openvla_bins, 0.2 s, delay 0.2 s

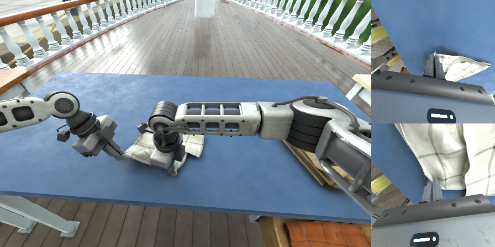R -49 141 497, -1 73 68, 33 -64 70, 2. L -207 100 496, 40 70 60, 18 -70 69, 3. Base. Head 2 45. Camera 1267, 0 -71 -71

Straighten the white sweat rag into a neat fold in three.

128 124 124 128 128 128 0 128 126 126 128 125 131 12 128 128 128 128 128
